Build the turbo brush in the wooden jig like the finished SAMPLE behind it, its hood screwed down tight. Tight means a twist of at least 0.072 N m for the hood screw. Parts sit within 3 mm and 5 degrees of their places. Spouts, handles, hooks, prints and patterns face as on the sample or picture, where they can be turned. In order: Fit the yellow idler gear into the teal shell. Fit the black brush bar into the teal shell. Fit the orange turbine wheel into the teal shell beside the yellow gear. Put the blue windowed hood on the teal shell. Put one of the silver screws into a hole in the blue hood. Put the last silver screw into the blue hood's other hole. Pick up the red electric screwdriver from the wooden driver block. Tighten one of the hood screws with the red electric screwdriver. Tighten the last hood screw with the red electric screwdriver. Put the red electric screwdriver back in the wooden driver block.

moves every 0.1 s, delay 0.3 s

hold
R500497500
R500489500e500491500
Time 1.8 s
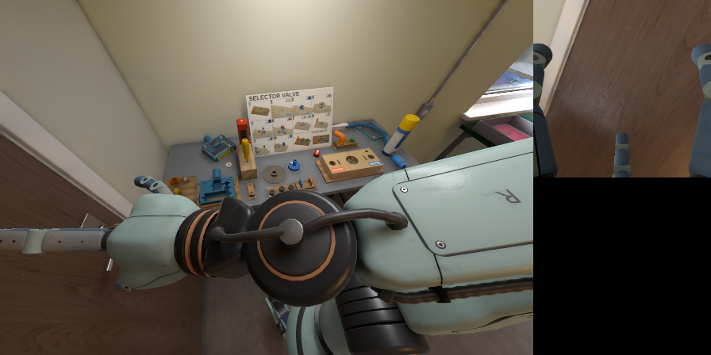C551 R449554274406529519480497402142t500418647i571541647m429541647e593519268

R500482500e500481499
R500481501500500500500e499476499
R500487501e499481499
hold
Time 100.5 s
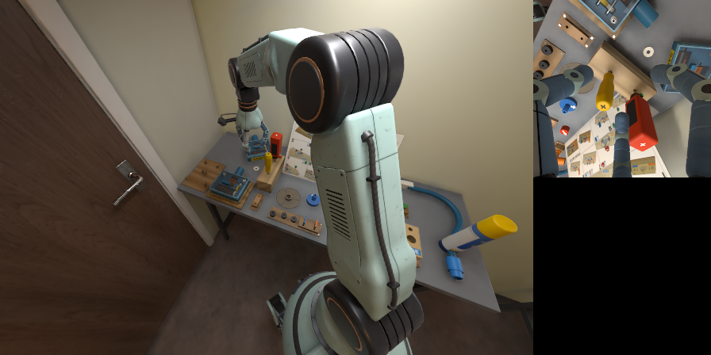C551 R487612384500600500516500599067t500458647i536521647m464520646e523525308

R513498510500482500500
R513499510500481499500
R513498510500481499500
R513499510500481500500
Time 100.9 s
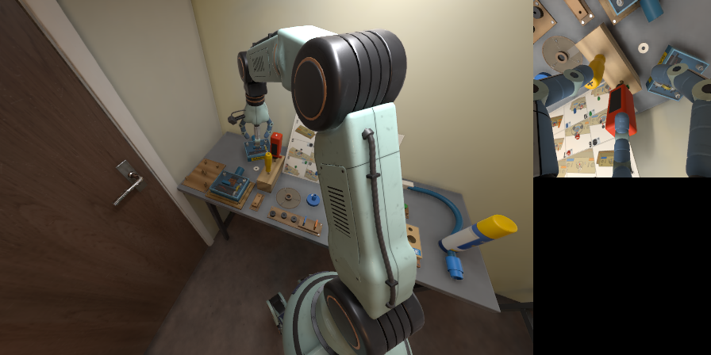C551 R493610389499600500488500599067t500458647i536521647m464521646e525526310

R513500509500481500500
R513500510500481500500
R512500510500482500500
R513500510500481500500
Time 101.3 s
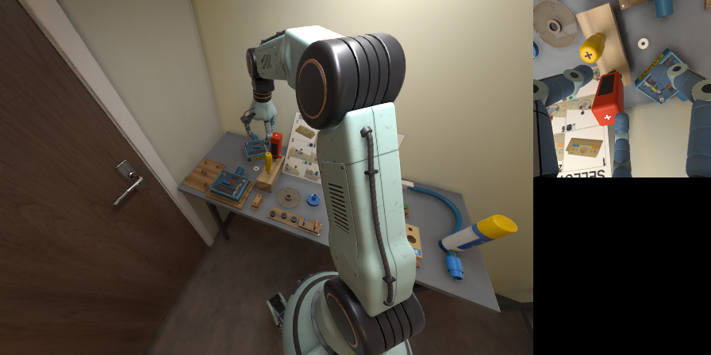C551 R499610393500600500460500591067t500458647i536521647m464521646e527527312

R513500510500481499500
R513500509500481499500
R512500509500482500500
R512500509500483500500
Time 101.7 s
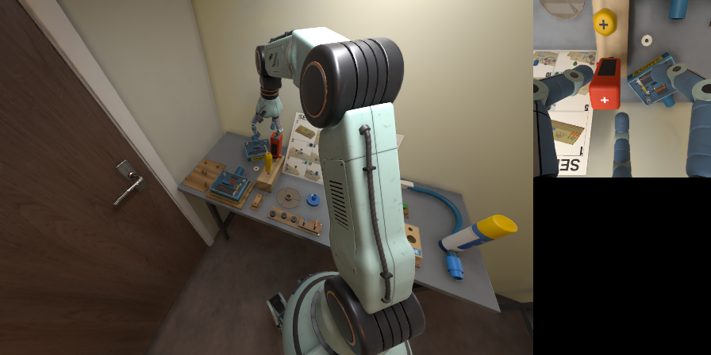C551 R505610397500600500435500576067t500458647i536521647m464521646e529529315

R511500509501484500500
R508500506500488500500
R505500504500492500500
R502501502
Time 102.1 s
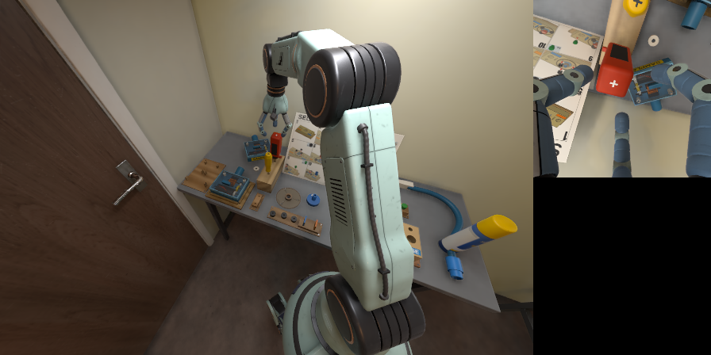C551 R510609401500600500417500556067t500458647i536521647m464521646e530531318

hold
hold
R500500500
hold
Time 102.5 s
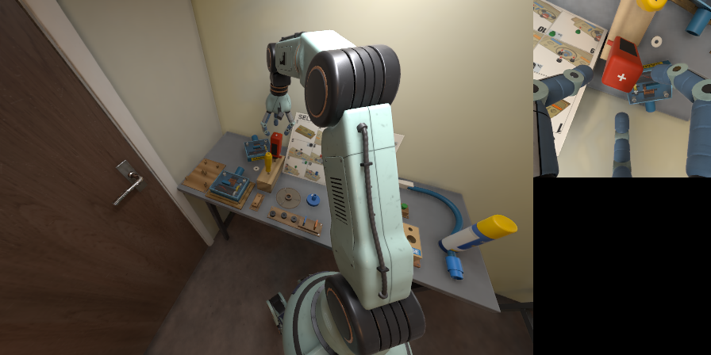C551 R512610403500600500412500547067t500458647i536521647m464521646e531532319

hold
R500508498
R499518497
R499528497500501500500
R499535498
R499533499
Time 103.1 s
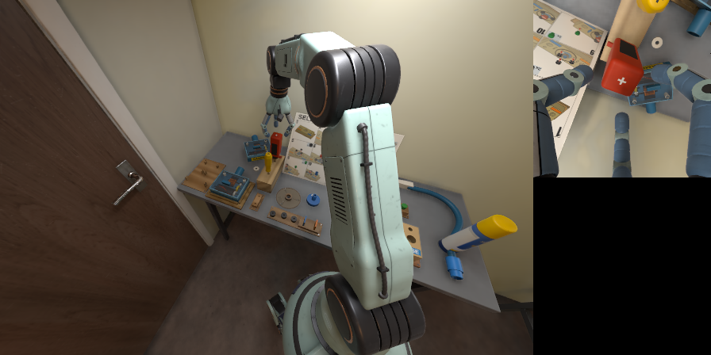C551 R512612402500600500412500547067t500458647i536521647m464521646e531532319

R500526500
R500520499
R500513500
R500507500
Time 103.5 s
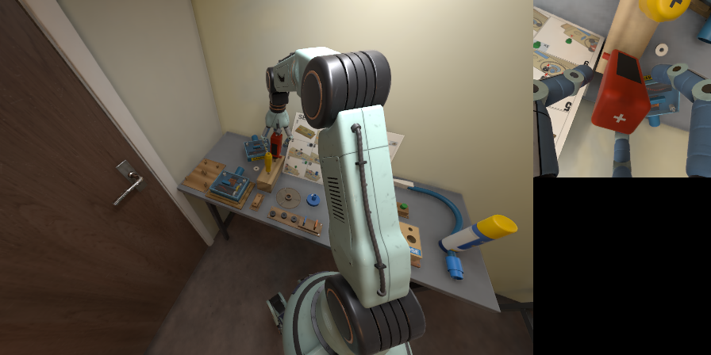C551 R512626402500600500412500548067t500458647i536521647m464521646e530534321

hold
hold
Rt500505500i495498500m504498500
hold
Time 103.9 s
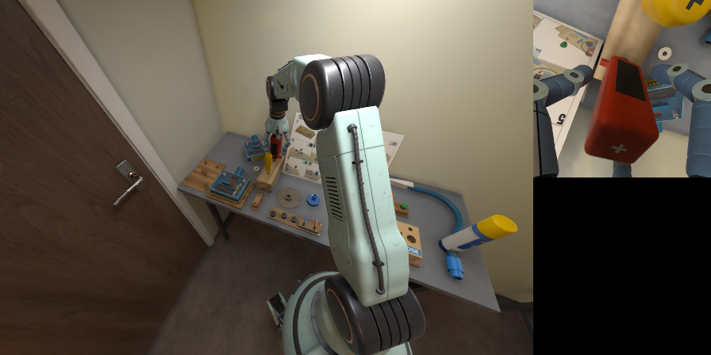C551 R512631402500600500412500548067t500458647i536521647m464521646e530536323

Rt500505500i495497500m504498500
Rt500505500i495497500m504498500
Rt500505500i495497500m504498500
Rt500505500i495497500m504498500
Rt500505500i495497500m504498500
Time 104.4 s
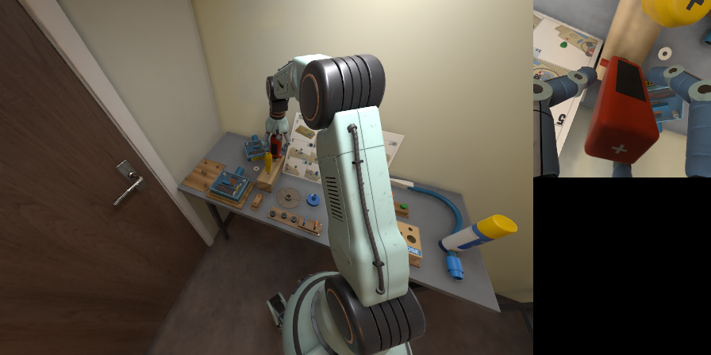C551 R512631402500600500412500548059t500463647i532519647m467519647e530535323

Rt500505500i498499500m504498500
Rt500505500i500500499m504498500
Rt500504499i494496498m505497499
Rt500511496i482489493m515491494
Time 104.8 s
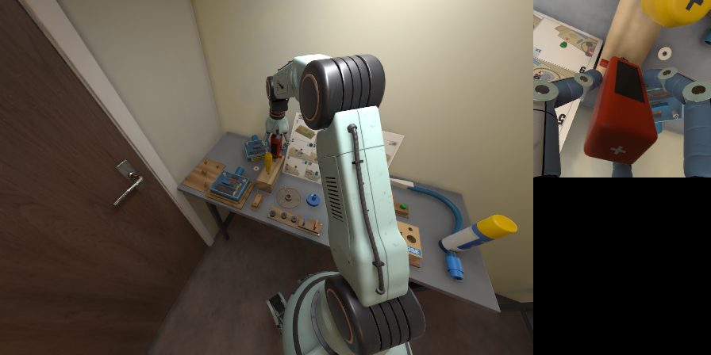C551 R512631402500600500412500548048t500469647i528516647m472517646e530535323

Rt500519492i473484487m524486488
Rt500521491i471483485m527485486
Ri472485485
hold
hold
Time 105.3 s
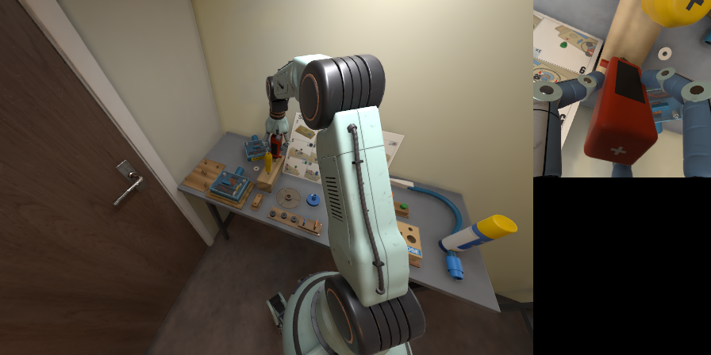C551 R512631402500600500412500548043t500472646i526515647m474515646e530536323

R500491500
R500481500
R500468500
R498459499500501500500
R489461497500505500500
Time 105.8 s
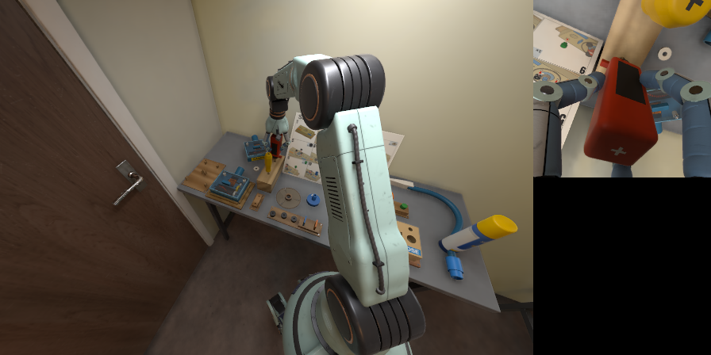C551 R512630401500600500412500548042t500473646i526514646m474514646e530535323

R477469494500510500500
R466482492500514500500m527487486
R462494490500516500500
R460500490500517500500
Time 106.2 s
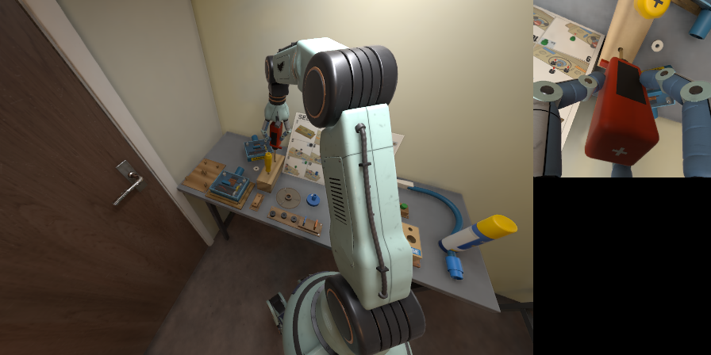C551 R510615401500600500414500551042t500473646i526515646m474514646e530532319

R460500490500517500500
R460499490500517501500
R460499489500517501500i472486486m528488486
R460499489500517501500
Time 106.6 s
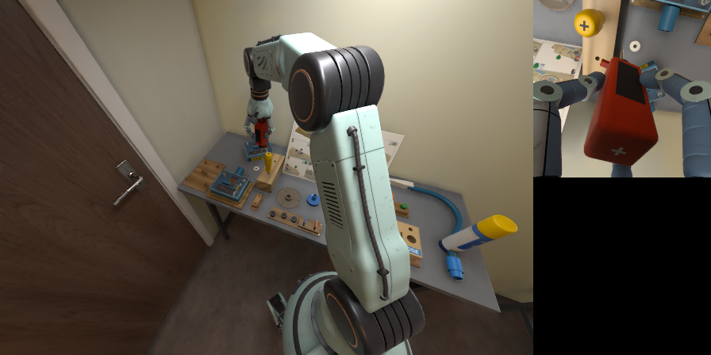C551 R494611397500600500428500570042t500473646i526515646m474514646e524532317

R459499489500518500500
R460499490500518500500
R461499490500517501500
R464498491500516501500
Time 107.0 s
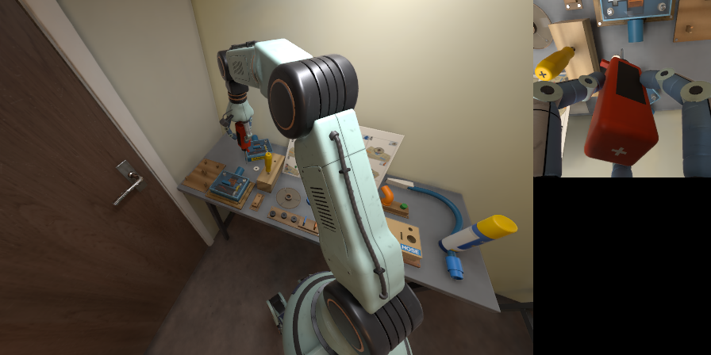C551 R476611392500600500449500586042t500473646i526515646m474515646e517534316

R468499491500514500500
R477502494500509500500
R487505497500505501500
R496503499
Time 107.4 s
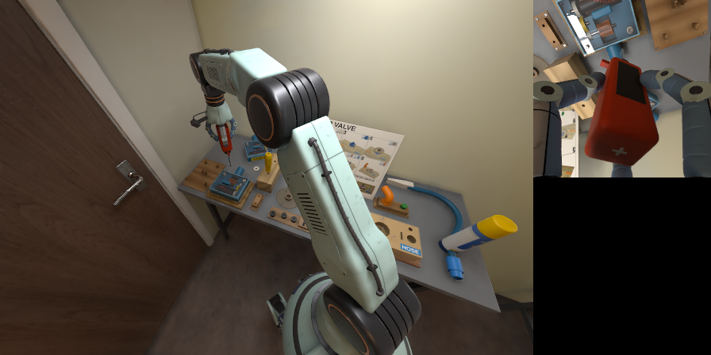C551 R459611388500600500473500596042t500473646i526515646m474515646e508539317

R500501499
hold
R500499500
hold
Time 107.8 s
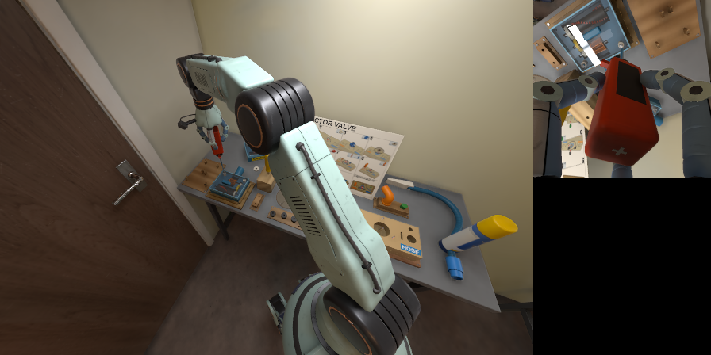C551 R452613386500600500482500598042t500473646i526515646m474515646e505542317

Rt500519491i472486486m529489486
hold
R500503499500500499500
R500508499
R500508499
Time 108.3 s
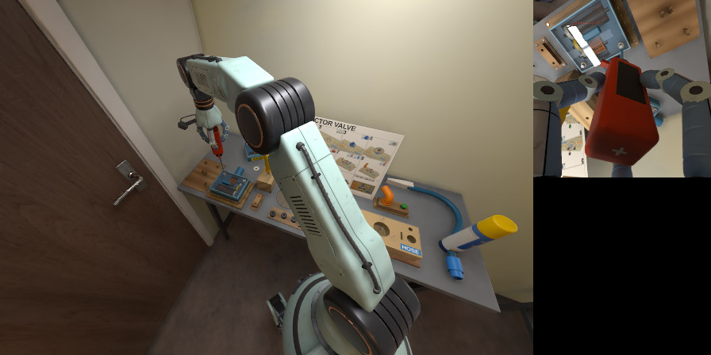C551 R452613386500600500482500598042t500473646i526515646m474515646e505542317

R500505499t500518492i470487485m528487486
R500504499
R500505500
R500505500
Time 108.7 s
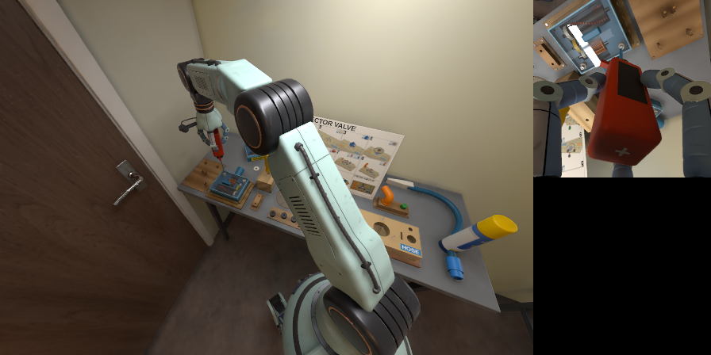C551 R452616386501600500482500598042t500474646i526515647m474516646e504543317

R501506500
R500506499499500499500
hold
R500506500
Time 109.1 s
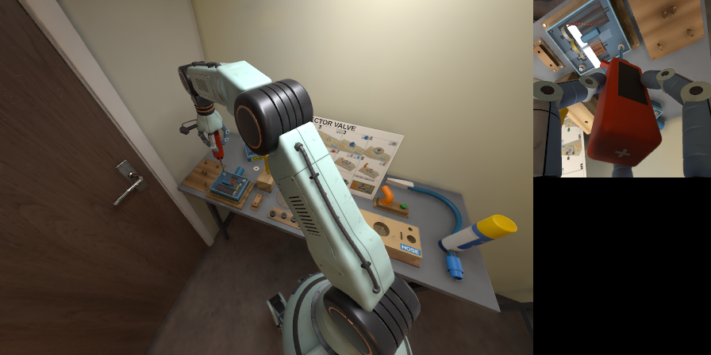C551 R452617386500600500482500598041t500474645i526516646m474516646e504543318

hold
hold
Rm529489486
hold
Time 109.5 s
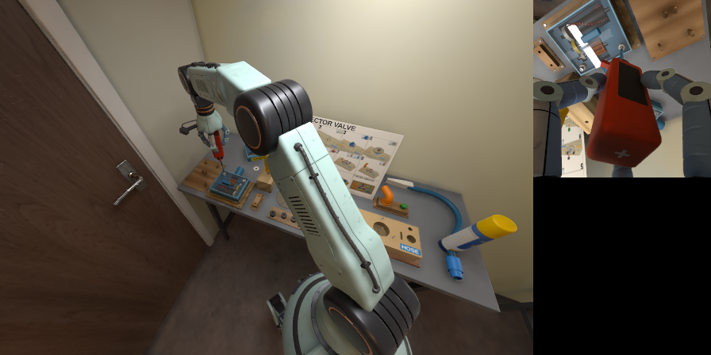C551 R452617386501600500482500598041t500474645i526516646m474516646e504543318

hold
R500506500
hold
hold
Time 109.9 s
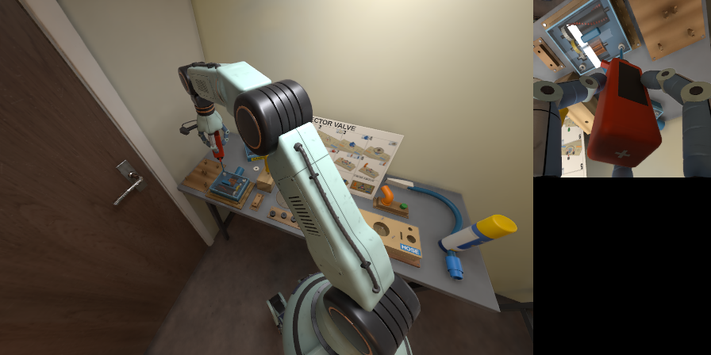C551 R452617386501600500482500598041t500475645i526516646m474516646e504543318

hold
hold
R500506499
Rt500516493i471487486
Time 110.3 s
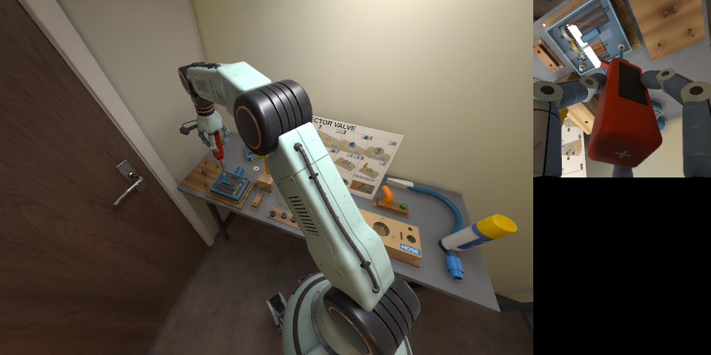C551 R452618386501600500482500598041t500475645i526516646m474516646e504543318

hold
hold
hold
hold
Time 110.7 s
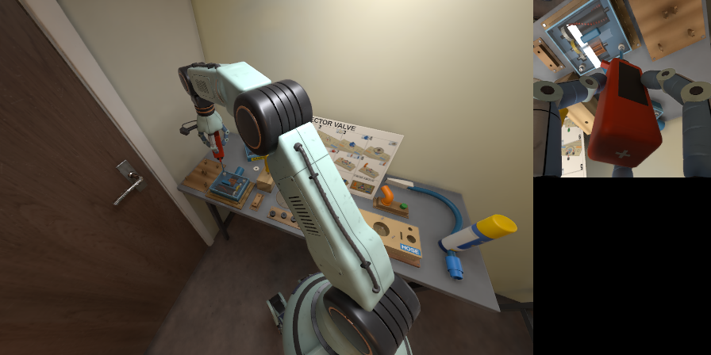C551 R452618386501600500482500598041t500475645i526516646m474516646e504543318

hold
R500506500
Ri470488485
hold
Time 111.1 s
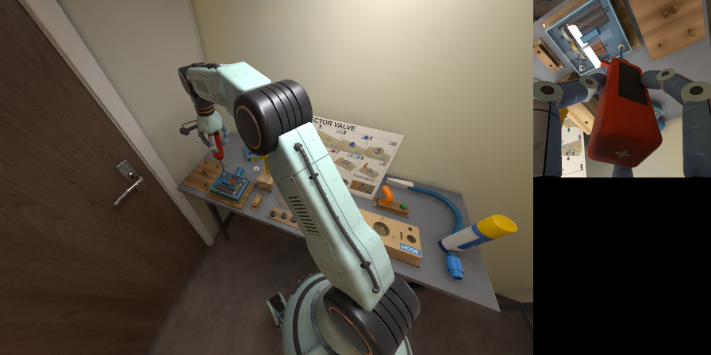C551 R452618386501600500482500598042t500475645i526516646m474516646e504543318

hold
hold
hold
R501506499
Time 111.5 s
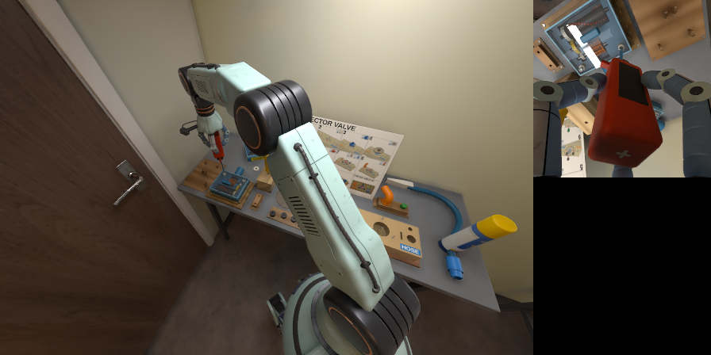C551 R452618386501600500482500598042t500475645i526516646m474516646e504543318

hold
hold
hold
hold
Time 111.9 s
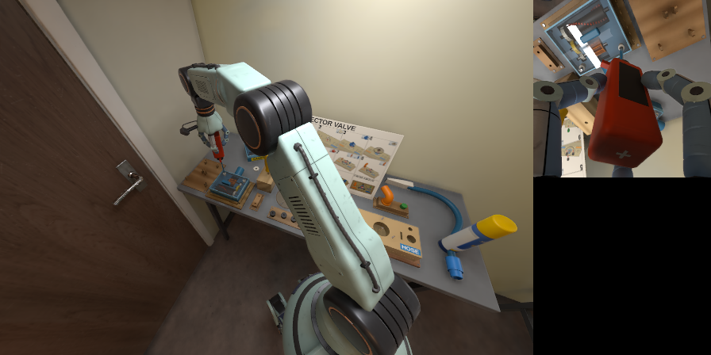C551 R452618386501600500482500598042t500475645i526516646m474516646e504543318

R500506500t500515494i471488486m529488485
hold
hold
hold
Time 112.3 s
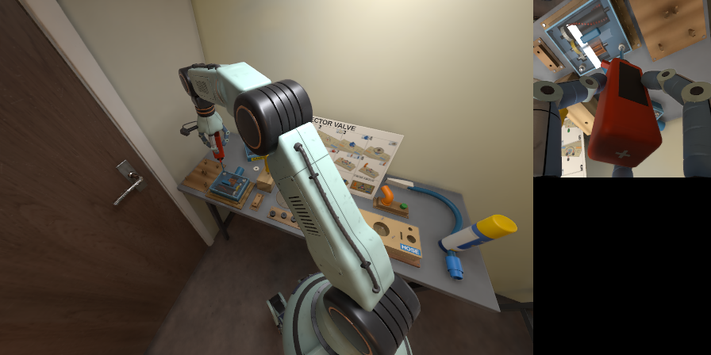C551 R452619386501600500482500598042t500475645i526516646m474517646e504543318

Ri468490486m528486485
hold
Rt500514494i465493485m525482486
Ri463494485m522480486
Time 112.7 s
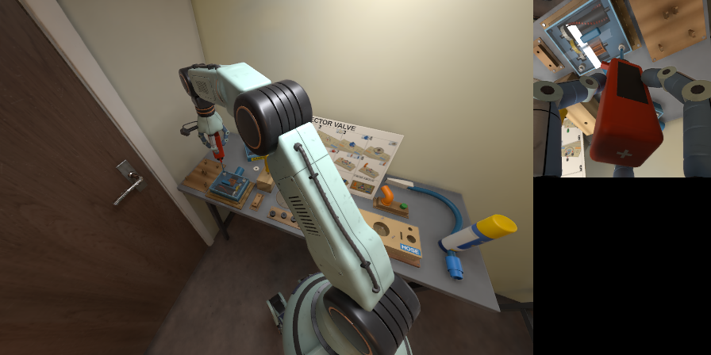C551 R452619386501600500481500598042t500475645i528514646m477519645e504543318

Ri461497484m519478487
hold
R500504499500501499500t501514494i459499484m517476487
R500502499500494499500
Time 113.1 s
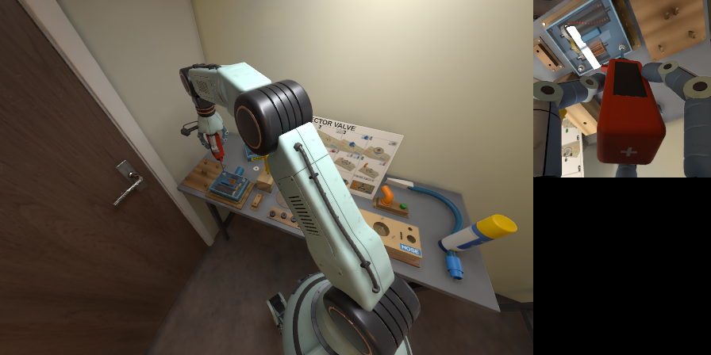C551 R452619386500600500480500598043t500475645i533512646m483522644e504543318

R499499499500487499500t501514494i458499483m517475487
R499498500500483499500
R500498499500483499500
R501498499500482500500
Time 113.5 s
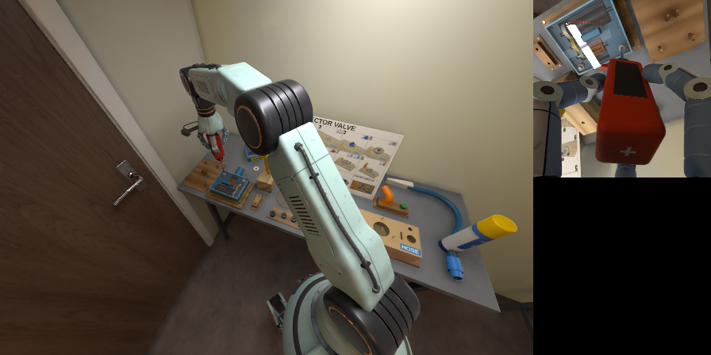C551 R452619386500600500475500597042t500475645i532513646m481520645e504543318

R501498499500482500500t501515494i466493484m526482485
R501497500500482500500t501515494i468490484m528485486
R500497500500482500500t501514495i471488485m531488486
R500497499500482500500t501514494i473486485m533491485
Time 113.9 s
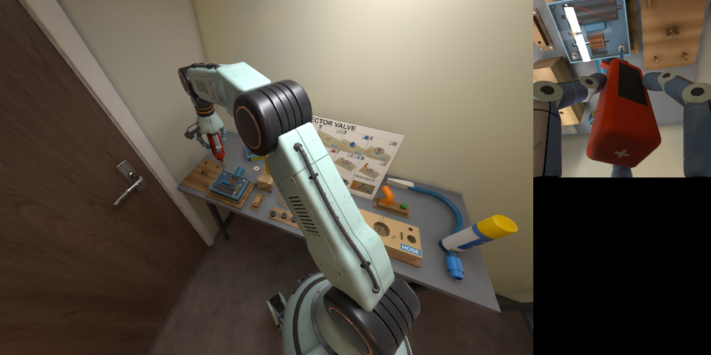C551 R452618386501600500449501586042t500475645i524519646m472514646e504543317

R500498499500482500500t501514494i475485486m535492485
R500498499500481500500t501514494i476484486m535493485
R500498499500482500500
R500498500500489500500i475484486m535493485
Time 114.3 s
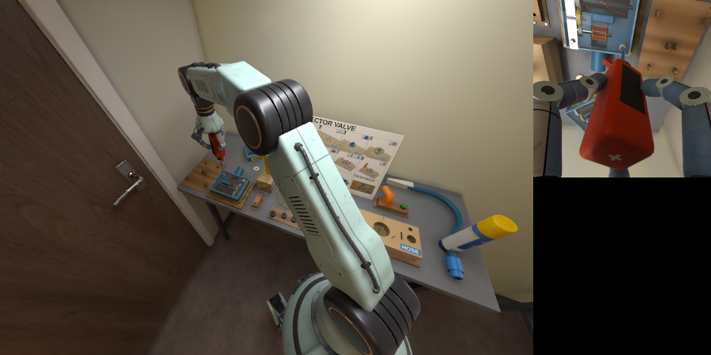C551 R452618386501600500427501568042t500475645i518521645m467510646e504543317

hold
R501499500i475483485m536493484
hold
R501497499
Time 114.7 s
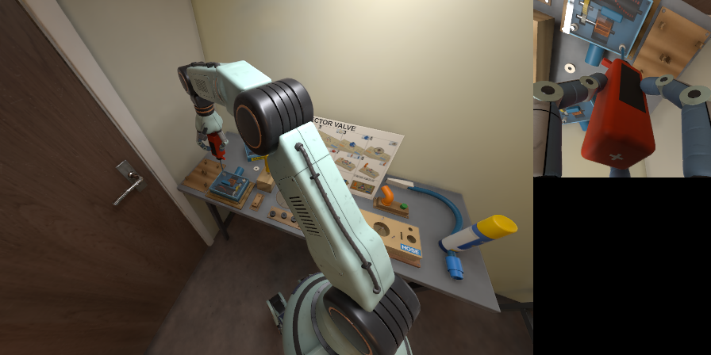C551 R452617385501600500413501548042t500475645i520519646m469512646e504543317

R502491498i474485485m535492484
R507484497
R523487491
R538493485
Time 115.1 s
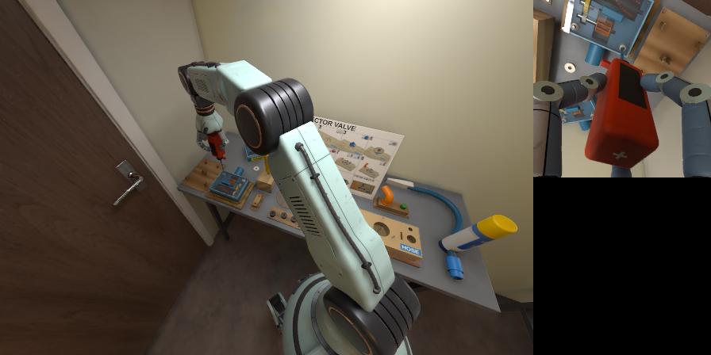C551 R452617385501600500412501548041t500475645i523517646m471515646e504542317

R545497481
R543498482
R532499487500499499500
R520499492t500513495i469487485m532490484
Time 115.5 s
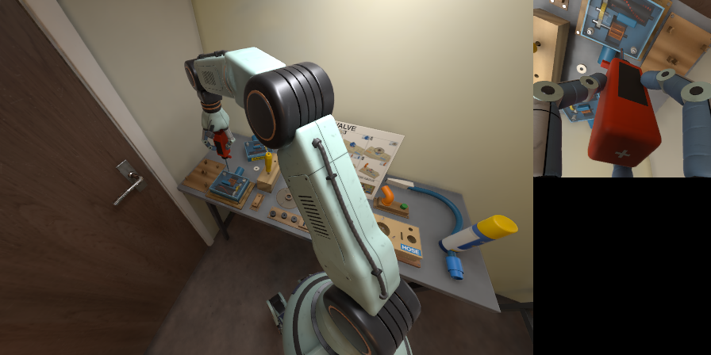C551 R461613382500600500413500548041t500475645i526516646m474516646e511534312

R509499497
R503499499
R500500499
hold
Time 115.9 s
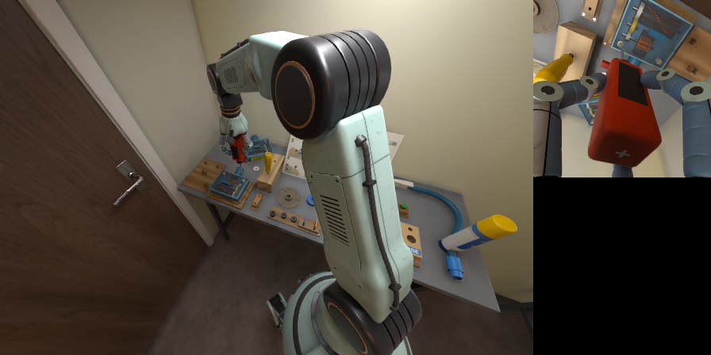C551 R475613376501600500412500548041t500475645i526516646m474516646e519525305

hold
hold
R500503500500500501500
R500507499
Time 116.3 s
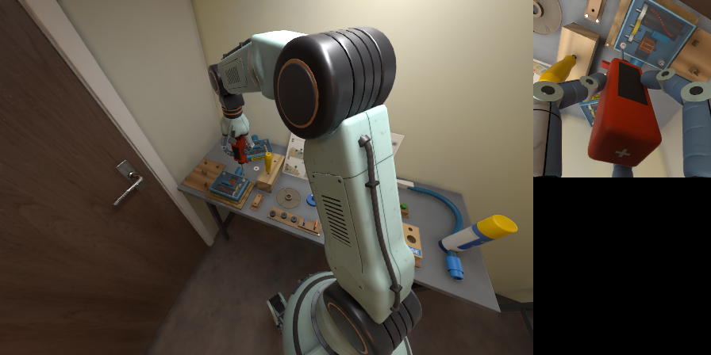C551 R476613376501600500412501548042t500475646i526516647m474516646e520524305

R500507499
R500505500
R500505500
R500505500
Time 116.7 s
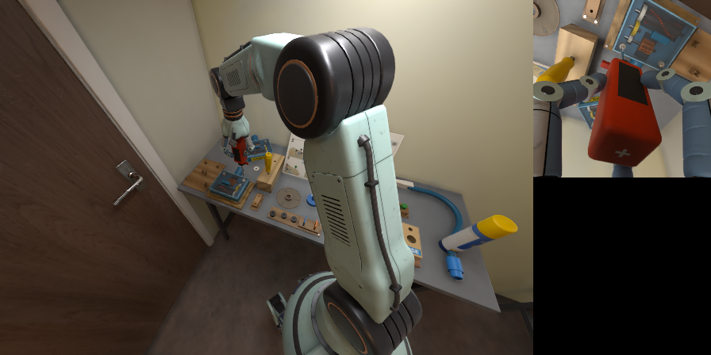C551 R476615375500600500412500548042t500475646i526516647m474516646e520525305

R500504499
R500505499i469488485m531490485
R500505500500500500500
hold
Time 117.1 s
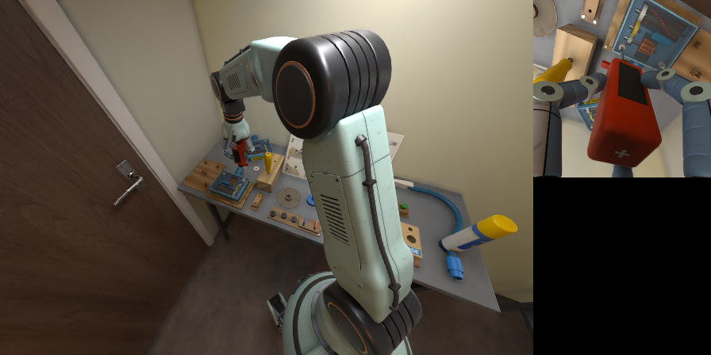C551 R476617376500600500412500548041t500475646i526516646m474516646e519525306

hold
R500505500
hold
Rt500512495i470489485m531491485
